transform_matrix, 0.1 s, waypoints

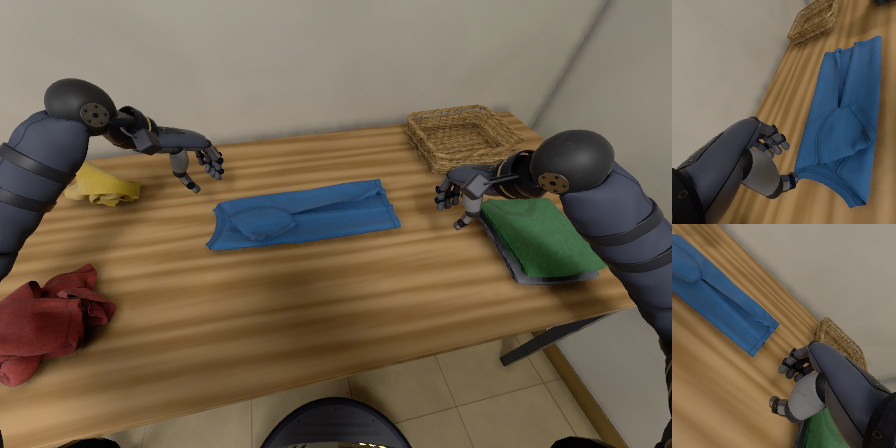R 478 -223 112, 1 0 -100, 95 30 1, 36, tips 15 21 124, 21 72 125, 4 72 125, -13 73 122, -28 75 109. L 565 273 122, 0 0 -100, -82 57 0, 35, tips 15 -22 124, 21 -72 125, 4 -72 125, -12 -73 122, -28 -74 109. Base. Head 0 50. Camera 127 0 498, 64 0 -77, 0 -100 0
right matrix: -0.298 0.955 0.011 0.478 0.955 0.298 0.004 -0.223 0.000 0.012 -1.000 0.112; gripper: 0.036; thumb: 0.015 0.021 0.124; index: 0.021 0.072 0.125; middle: 0.004 0.072 0.125; ring: -0.013 0.073 0.122; little: -0.028 0.075 0.109
left matrix: -0.572 -0.821 0.000 0.565 -0.821 0.572 -0.004 0.273 0.003 -0.003 -1.000 0.122; gripper: 0.035; thumb: 0.015 -0.022 0.124; index: 0.021 -0.072 0.125; middle: 0.004 -0.072 0.125; ring: -0.012 -0.073 0.122; little: -0.028 -0.074 0.109
base: 0.000 0.000 0.000
head: -0.001 0.871

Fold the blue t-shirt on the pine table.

right matrix: -0.419 0.908 0.013 0.488 0.908 0.419 0.009 -0.216 0.003 0.016 -1.000 0.111; index: 0.021 0.073 0.125; middle: 0.004 0.073 0.125
left matrix: -0.599 -0.801 0.004 0.579 -0.801 0.599 -0.005 0.253 0.001 -0.006 -1.000 0.122; thumb: 0.015 -0.023 0.124; little: -0.027 -0.075 0.109
head: -0.006 0.870
